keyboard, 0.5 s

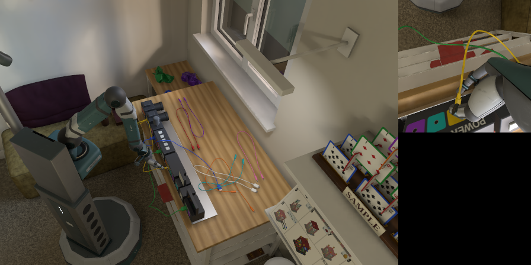R -165 1522 1061, 82 50 -27, -31 79 53, 14, tips 16 21 124, 21 57 125, 6 43 63. Base. Camera 2351, 3 75 66, 100 -4 0

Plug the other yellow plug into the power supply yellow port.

> x14 thumb 0 17 -3 index -1 -12 -5
